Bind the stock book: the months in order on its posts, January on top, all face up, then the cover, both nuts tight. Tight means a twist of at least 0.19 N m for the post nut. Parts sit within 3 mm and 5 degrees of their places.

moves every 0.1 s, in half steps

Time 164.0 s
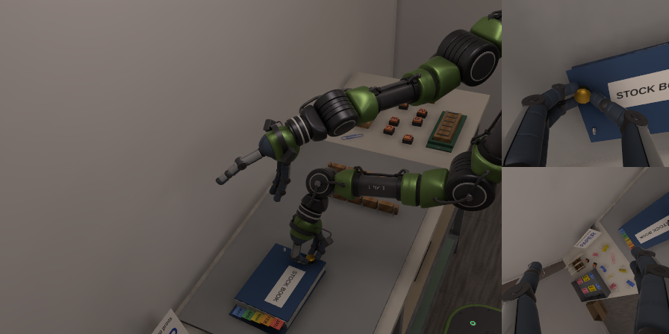C539 R480704485439578485571562533126t500425645i512574647m488574646e604670540 L509796514504600502416504446014t500514644i512482647m488484646e600719493

L499496508501614502500
L500496507500596503500
L502496506500572503500
L502496503500542503500
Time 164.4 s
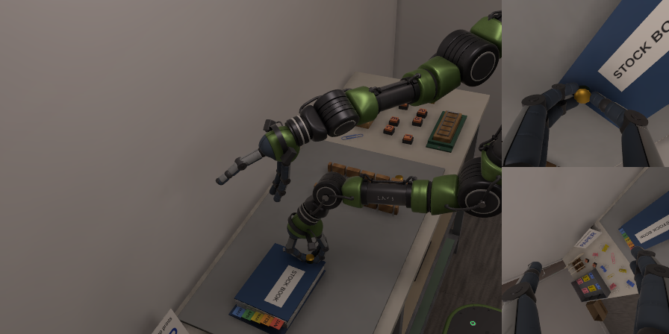C539 R480704485439578485571562533126t500425645i512574647m488574646e604670540 L509796515504600500400504497014t500514644i512482647m488484646e605721490

hold
hold
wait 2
L503496500500498500500t500492497i500509497m500507498
L503494500500494500500t500499500i500501500m500501500
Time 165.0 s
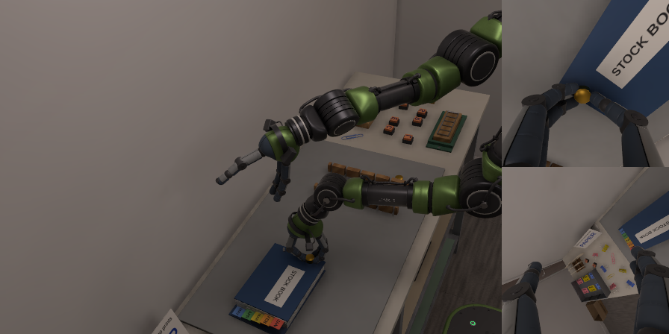C539 R480704485439578485571562533126t500425645i512574647m488574646e604670540 L509796515503600500400503502014t500514644i512482647m488484646e606721489

L500492500500478500500t500501500i500499500m500499500
L499490498500456500500t500502500i500497500m500497500
L499488496500422500500t500503499i500496499m500497499
L501488492500392500500t500507500i500496499m500496499
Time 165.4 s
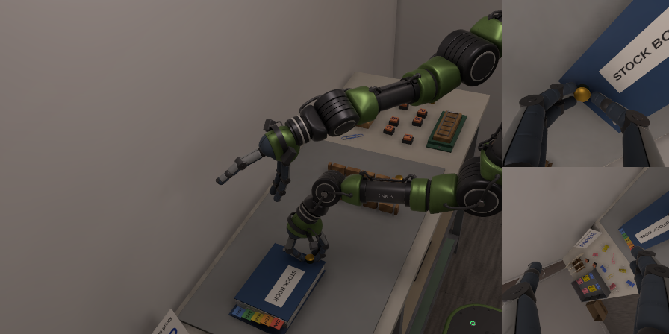C539 R480704485439578485571562533126t500425645i512574647m488574646e604670540 L509795515504600501402504478021t500517644i512478647m488480647e604720490

L503492490500372500500m500496500
L503494493498362501500t500505501i500499500m500497500
L507496495498360501500t500503501
L509496496498358501500
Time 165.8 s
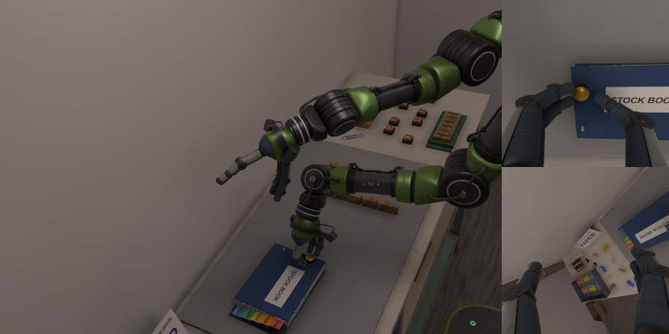C539 R480704485439578485571562533126t500425645i512574647m488574646e604670540 L509794514502600504448504415030t500523645i512476646m488477646e596717495

L512498499500358500500
L512498499499358498500
L511498502500360497500
L512496503500360497500
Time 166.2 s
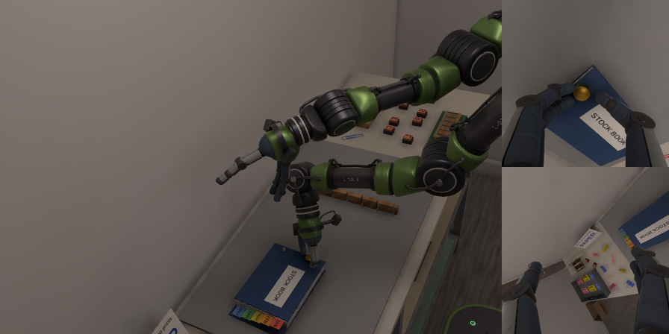C539 R480704485439578485571562533126t500425645i512574647m488574646e604670540 L510794514498600504530504405031t500524645i512476646m488477646e583711499

L511496505500360497500
L511496505500358497500
L509496506502358499500
L507496507500358500500
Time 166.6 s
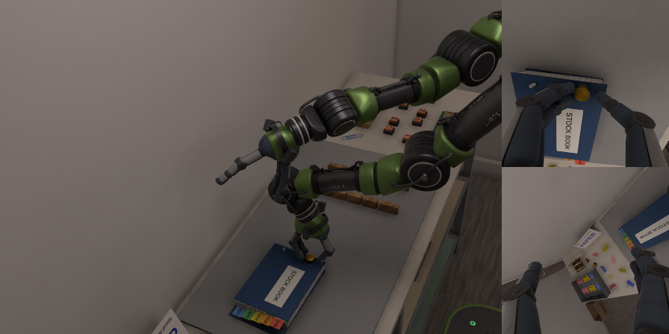C539 R480704485439578485571562533126t500425645i512574647m488574646e604670540 L511794514496600502592504461031t500524645i512476646m488476646e575706498

L504496509500360500500
L503498510502360499500
L501498509502360499500
L500498507502358499500
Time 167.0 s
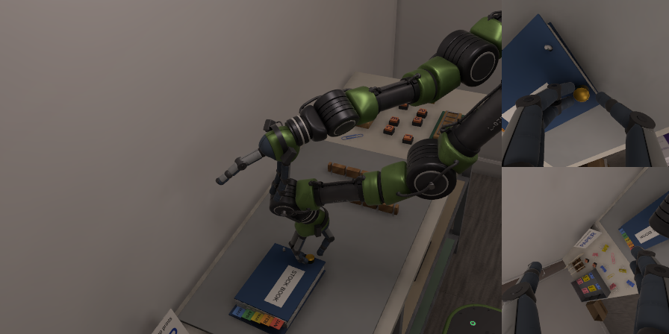C539 R480704485439578485571562533126t500425645i512574647m488574646e604670540 L511794516496600498590504543031t500524645i512476646m488476646e578709493

L497498507502358499500
L497498507503358500500
L495498503501358502500
L496498501501358502500
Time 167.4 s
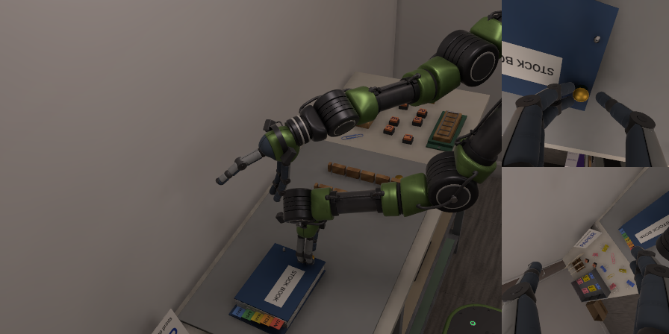C539 R480704485439578485571562533126t500425645i512574647m488574646e604670540 L510794517499600496526504597031t500524645i512476646m488476646e589715488

L496496501501360502500
L494498499501360502500
L496500498501366502500
L497504495500372503500
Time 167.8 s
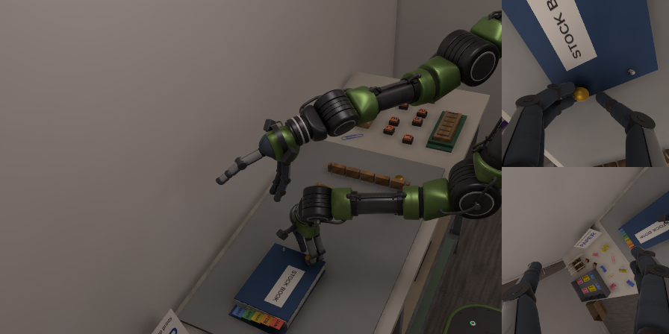C539 R480704485439578485571562533126t500425645i512574647m488574646e604670540 L509794516503600497444504583031t500524645i512476646m488476646e600719487

L500504497500402503500
L503506498500444503500
hold
hold
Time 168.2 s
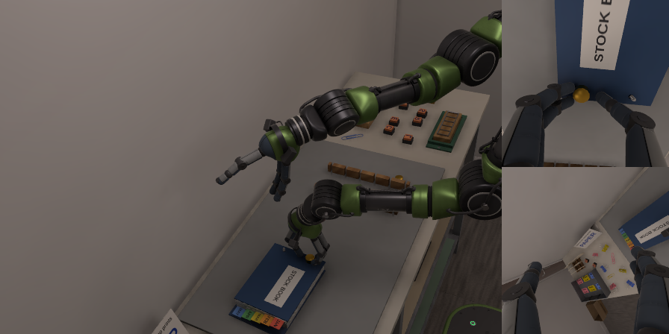C539 R480704485439578485571562533126t500425645i512574647m488574646e604670540 L509795516503600498414503552031t500524645i512476646m488476646e605721488

hold
L503498500500500500500
L503498500
hold
Lt500491500i500509500m500509500
L501498502t500498500i500502500m500501500
Lt500490497i500508498m500507498
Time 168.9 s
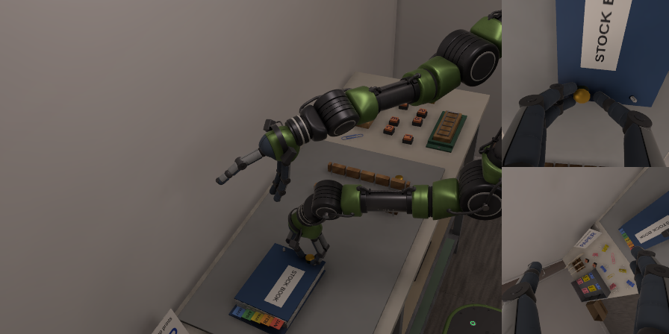C539 R480704485439578485571562533126t500425645i512574647m488574646e604670540 L509796516503600498414503551023t500519645i512480647m488480647e605721488

Lt500485493i500512495m500512495
Lt500481491i500516494m500516494
hold
Lt500485494i500515495m500516495
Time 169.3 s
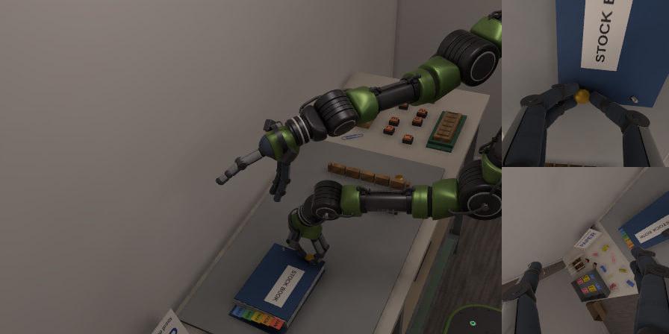C539 R480704485439578485571562533126t500425645i512574647m488574646e604670540 L509796516503600498414504551014t500513642i512482645m488482645e605721488

hold
hold
hold
L501496502500504500500
L501496502501512502500
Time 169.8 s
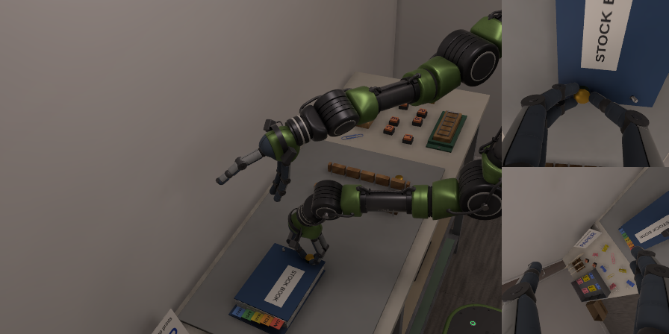C539 R480704485439578485571562533126t500425645i512574647m488574646e604670540 L509796516503600498415504552014t500513643i512483646m488482646e605721488

L502496503501526502500
L502496503498540501500
L503496505498558501500
L505496507500576500500
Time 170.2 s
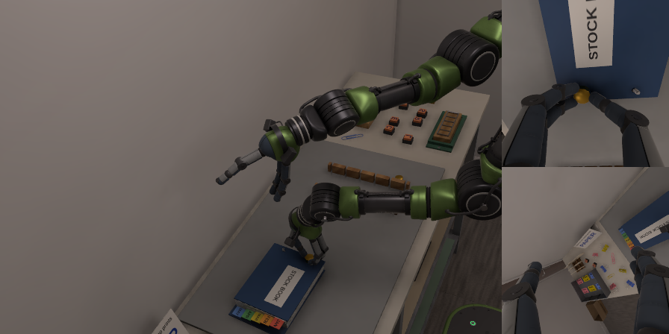C539 R480704485439578485571562533126t500425645i512574647m488574646e604670540 L509796516502600497427504569014t500513643i512483646m488482646e603720487

L506496508500592500500
L507496507500606500500
L509496506500614500500
L511496505502618499500
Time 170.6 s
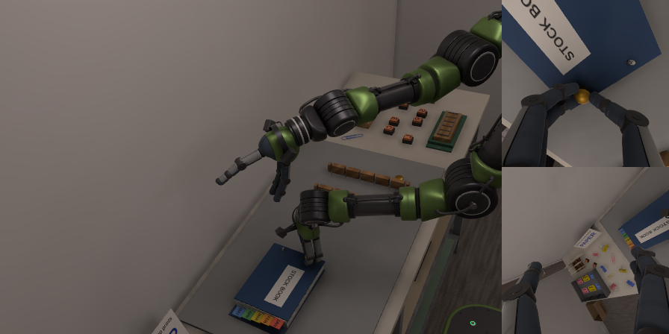C539 R480704485439578485571562533126t500425645i512574647m488574646e604670540 L509796517500600496479504598014t500513643i512483646m488483646e596718488

L512496503502620499500
L513496501502620499500
L513496501500620500500
L513496498499620498500
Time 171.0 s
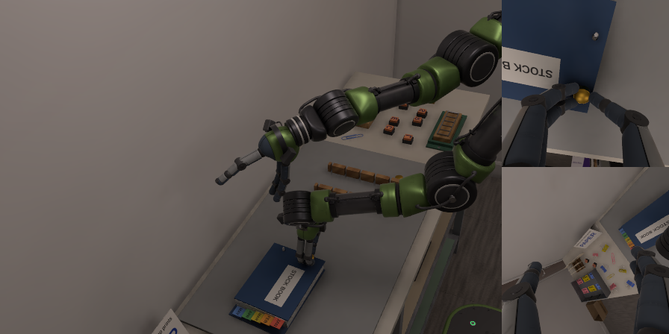C539 R480705485439578485571562533126t500425645i512574647m488574646e604670540 L510796517497600497549504587014t500513643i512482646m488482646e585713489

L512496496499620498500
L511496495499620498500
L510496493499620498500
L509496491497620500500
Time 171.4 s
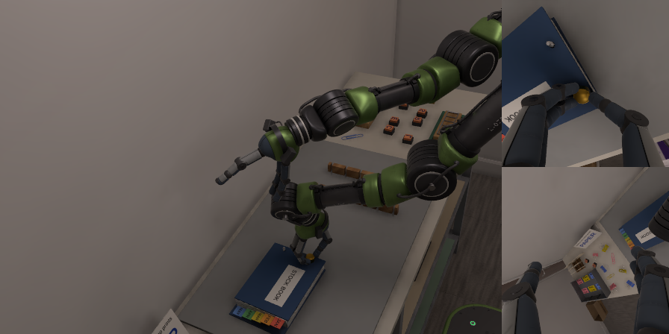C539 R480704485439578485571562533126t500425645i512574647m488574646e604670540 L511796516496600500595504532014t500513643i512482646m488482646e576708493

L509496491497618500500
L506496491497618500500
L503496490499618498500
L500496493500620500500
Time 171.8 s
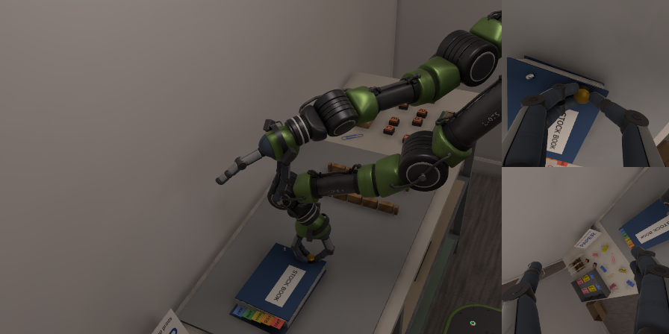C539 R480704485439578485571562533126t500425645i512574647m488574646e604670540 L512796514496600502592504462014t500513643i512483646m488483646e575706498

L498496494500620500500
L495496493498620501500
L495496493498620501500
L494496495498620501500
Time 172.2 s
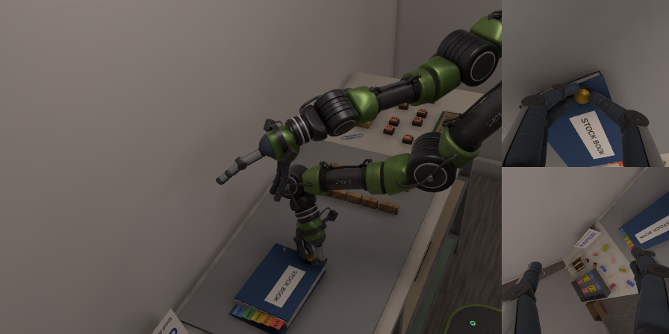C539 R480704485439578485571562533126t500425645i512574647m488574646e604670540 L511796513498600504543504410014t500513643i512483646m488483646e581709499

L494496499498620501500
L494496499498618501500
L496496501498618501500
L495496503500618503500t500486494i500516494m500515494
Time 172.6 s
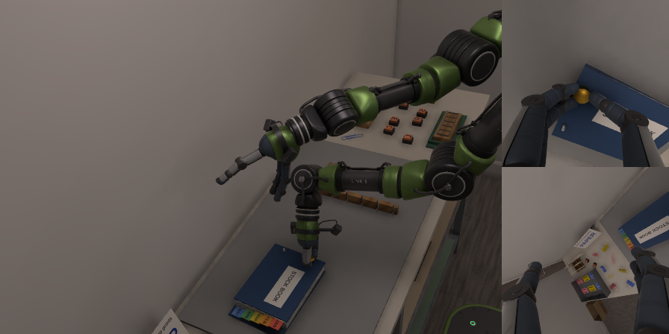C539 R480704485439578485571562533126t500425645i512574647m488574646e604670540 L509796513502600504473504404014t500513643i512483646m488483646e591715497

L496496505500620503500
L496496505500620503500
L497496507500618500500
L499496508500618500500
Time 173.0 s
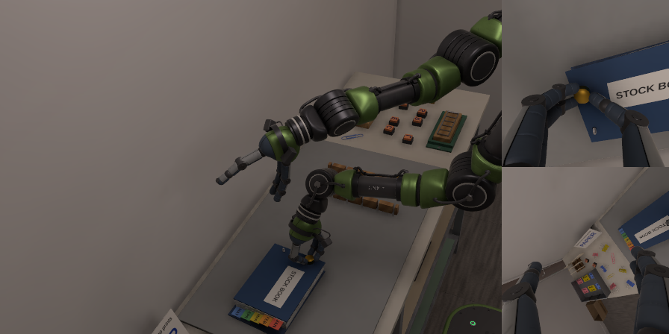C539 R480704485439578485571562533126t500425645i512574647m488574646e604670540 L509796514504600502416504447014t500513643i512483646m488483646e600719492

L499498508500604503500
L502498506501582504500
L502496503500552503500
L502496503501526502500
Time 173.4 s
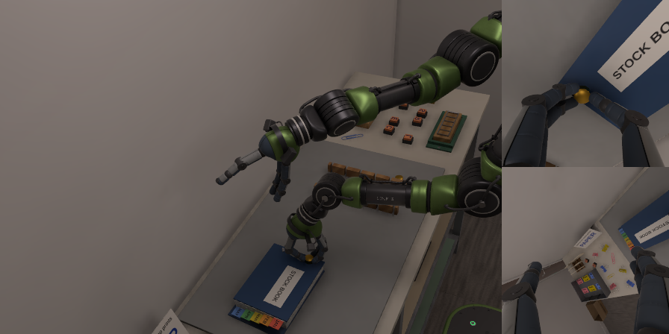C539 R480704485439578485571562533126t500425645i512574647m488574646e604670540 L508796515503600500400503497014t500514643i512483646m488483646e605721489

L501498502500510500500
hold
hold
L503496500t500487494i500515494m500514494
L503496500500498500500t500494498i500507498m500507498
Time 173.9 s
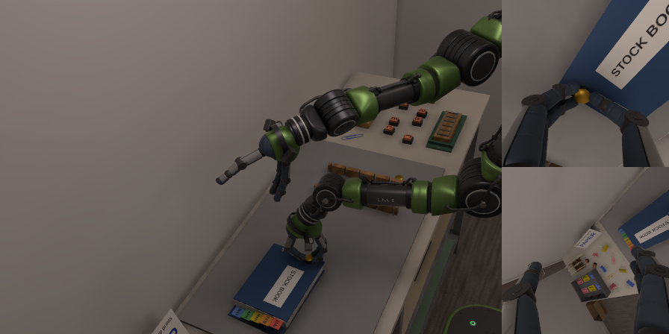C539 R480704485439578485571562533126t500425645i512574647m488574646e604670540 L508796515503600500400503501014t500514643i512483646m488483646e605721489

L503496500500494500500t500501500i500499500m500499500
L502494499500478500500t500502500i500498500m500498500
L500490497500456500500t500503500i500497500m500498500
L500490497500420500500t500503500i500497500m500497500
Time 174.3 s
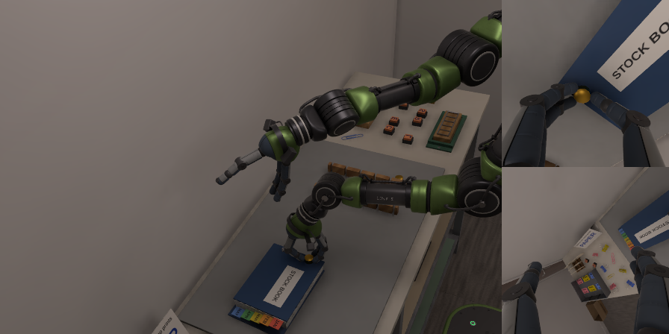C539 R480704485439578485571562533126t500425645i512574647m488574646e604670540 L508795515503600501401503490019t500516643i512480646m488480646e604720490

L501490494500390500500
L501492494500370500500t500503501i500498500
L504494495500362500500t500504501
L507496495498360501500t500505501m500499500
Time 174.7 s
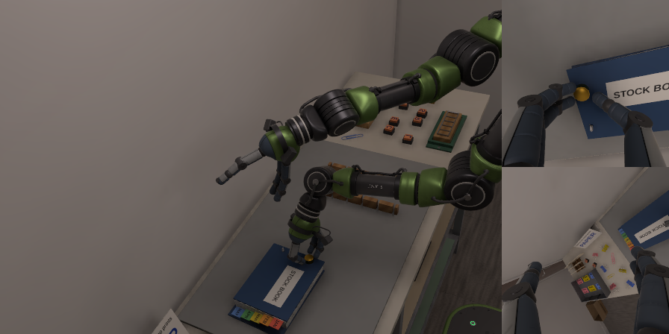C539 R480704485439578485571562533126t500425645i512574647m488574646e604670540 L508794514502600504432504427025t500519644i512478646m488478646e598718494

L509496496497360500500t500504501i500499500
L510496497499362498500t500503501i500499500m500499500
L510496500499362498500
L511498502500362500500
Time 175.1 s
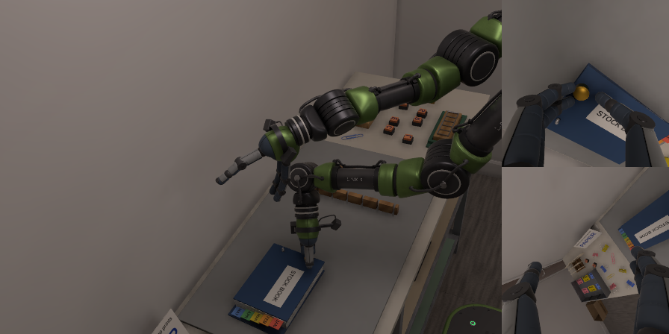C539 R480704485439578485571562533126t500425645i512574647m488574646e604670540 L509794513499600504510504401030t500524645i512477646m488477646e586712499

L512498503499362498500t500501500
L511496505502362499500
L509496506502362499500
L507496507502360499500
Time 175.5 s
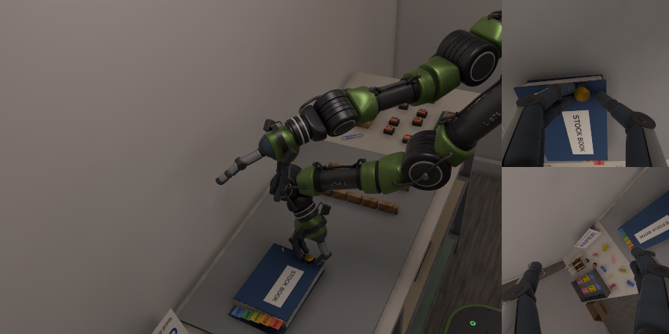C539 R480704485439578485571562533126t500425645i512574647m488574646e604670540 L510794514496600502580505441031t500524645i512477646m488477646e576706499

L507498507500360497500
L503496508502362499500
L503496508502362499500
L503496508502362499500
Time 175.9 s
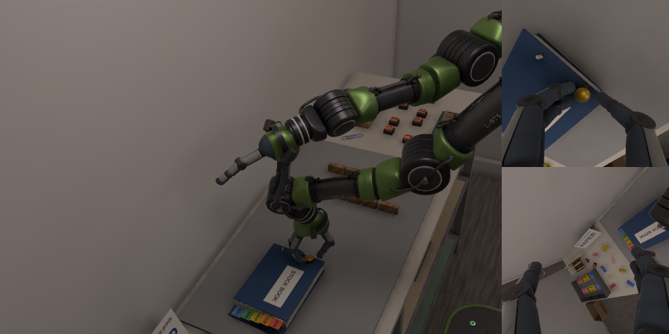C539 R480704485439578485571562533126t500425645i512574647m488574646e604670540 L511794515496600499598504521031t500524645i512477646m488477646e575707494

L500496507502360499500
L500498507502362499500
L497498507500362500500
L496498505500362500500
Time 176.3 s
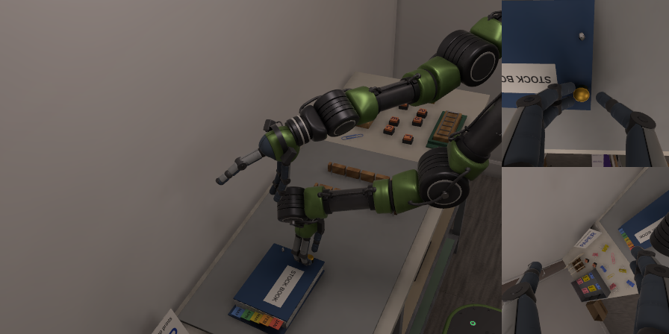C539 R480704485439578485571562533126t500425645i512574647m488574646e604670540 L510794517498600496550504587031t500524645i512477646m488477646e584713489

L495498503501360502500
L496498501501360502500
L496498498501362502500
L498500497501366502500
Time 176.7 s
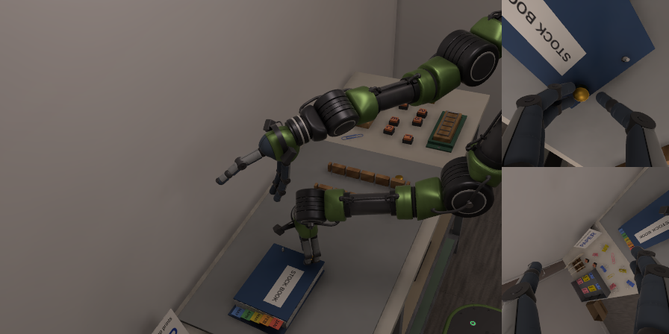C539 R480704485439578485571562533126t500425645i512574647m488574646e604670540 L508794517502600496468504594031t500524645i512477646m488477646e597718488

L498504497500374503500
L500506497500408503500
L502506499500450503500
L503504500
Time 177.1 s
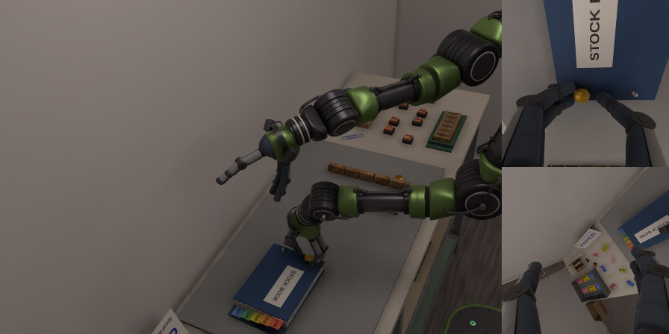C539 R480704485439578485571562533126t500425645i512574647m488574646e604670540 L508795516503600498420504560031t500524645i512477646m488477646e603720488

hold
hold
hold
Lt500494500i500506500m500506500
Lt500496500i500502500m500502500
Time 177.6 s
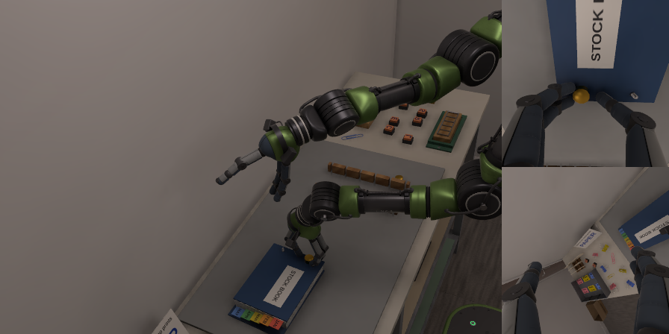C539 R480704485439578485571562533126t500425645i512574647m488574646e604670540 L508796516503600498419503558029t500524645i512478646m488478646e603720488

L504500502t500493498i500506499m500505499
Lt500487495i500511496m500510496
Lt500481491i500516494m500516494
Lt500485493
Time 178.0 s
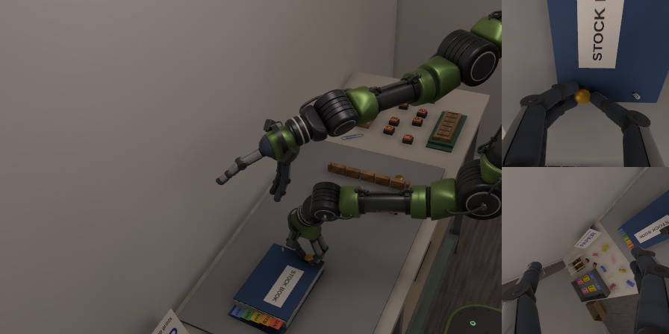C539 R480704485439578485571562533126t500425645i512574647m488574646e604670540 L508796516503600498419504558015t500514642i512483645m488483645e604720488

Lt500488496i500513496m500512497
Lt500489496
Lt500487495i500515495m500514496
Lt500486494m500514495
L501496502501504502500
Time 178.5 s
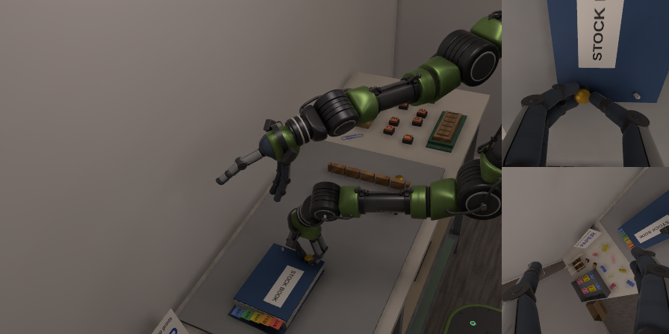C539 R480704485439578485571562533126t500425645i512574647m488574646e604670540 L508796516503600498419504559013t500514643i512483646m488484646e603720488

L501496502501510502500
L502496503501522502500
L502496503500536500500
L503496505500552500500
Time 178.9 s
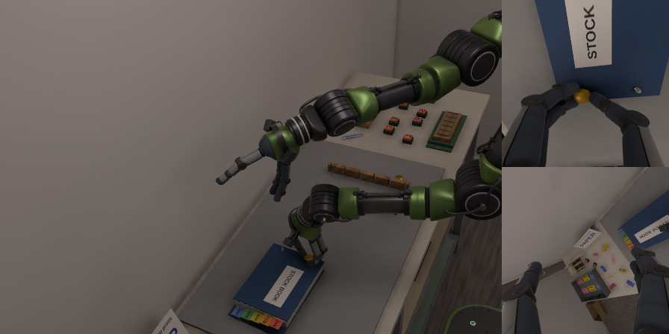C539 R480704485439578485571562533126t500425645i512574647m488574646e604670540 L508796516502600498429503570013t500514643i512483646m488484646e603720488

L503496505500570500500
L505496507500586500500
L507496507500602500500
L509496506500610500500
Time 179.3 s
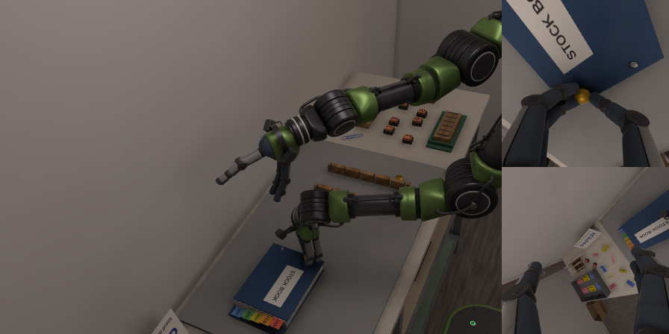C539 R480704485439578485571562533126t500425645i512574647m488574646e604670540 L509796517501600496474504596013t500513643i512483646m488484646e597718488

L511496505502616499500
L511496502502618499500
L513494501502618499500
L512496499500618500500
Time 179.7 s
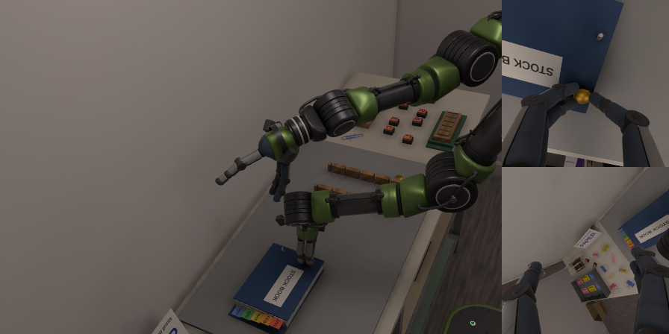C539 R480705485439578485571562533126t500425645i512574647m488574646e604670540 L510796517497600497543504590013t500513643i512483646m488484646e587714489

L513496498499618498500
L512496496499618498500
L511496495499616498500
L510496493499616498500
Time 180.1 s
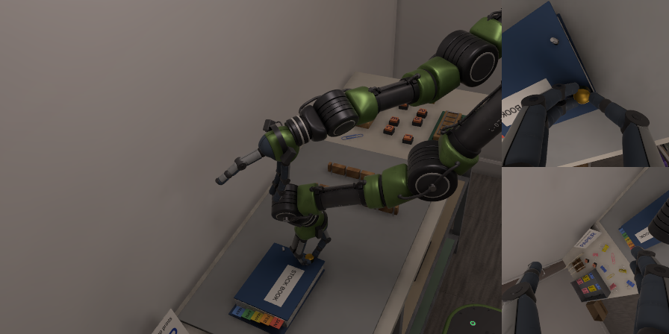C539 R480704485439578485571562533126t500425645i512574647m488574646e604670540 L511796516496600499591504540013t500513643i512482646m488484646e578709492

L507494493499616498500
L507494493499618498500
L504496492499618498500
L503496493500618500500
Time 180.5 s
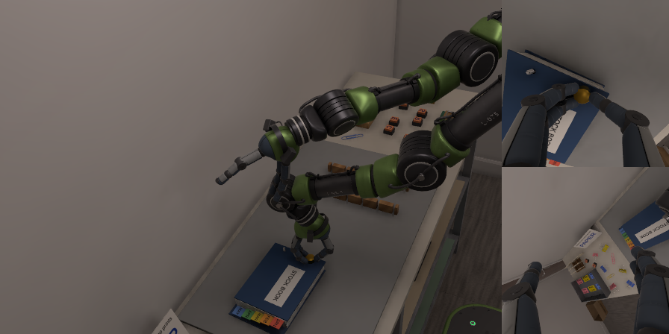C539 R480704485439578485571562533126t500425645i512574647m488574646e604670540 L511796515496600502595504470013t500514643i512482646m488484646e573705497

L500496493498618501500
L500496493498618501500
L498494494498618501500
L497496495498616501500i500516494
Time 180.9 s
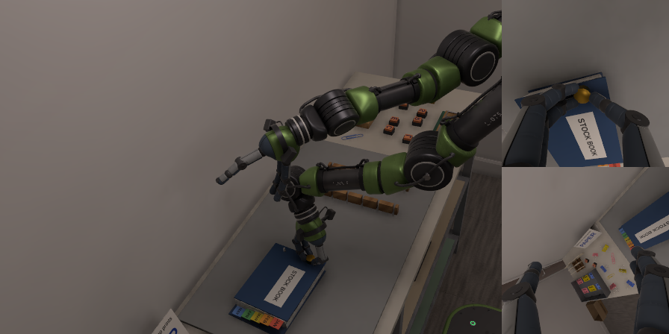C539 R480704485439578485571562533126t500425645i512574647m488574646e604670540 L510796514498600504553505415013t500514643i512482646m488485646e578708499

L495496496498616501500
L496496498498608501500
L497494500498584501500
L497494500498560501500
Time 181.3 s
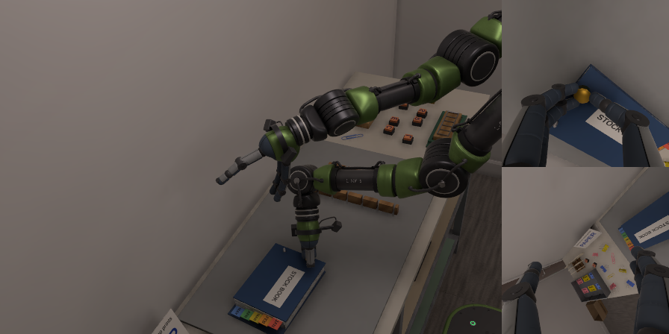C539 R480704485439578485571562533126t500425645i512574647m488574646e604670540 L509796513500600504496504400014t500514643i512482646m488485645e586713498

L503498500500496500500
hold
Lt500486494i500518493m500511495
hold
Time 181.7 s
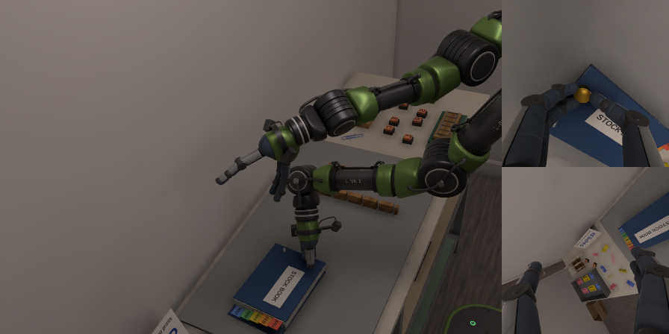C539 R480704485439578485571562533126t500425645i512574647m488574646e604670540 L509796513500600504502504400013t500514643i512482646m488485645e586712498

hold
L504496502498514501500
L503496500498528501500
L501496502498538501500
